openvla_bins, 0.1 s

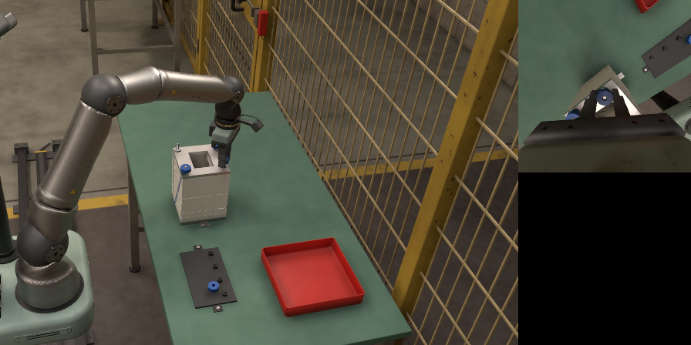R -98 -36 1795, -10 79 61, -28 56 -78, 28. Base. Camera 1281, 10 -79 -61

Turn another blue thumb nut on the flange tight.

128 128 128 124 156 150 0 128 128 128
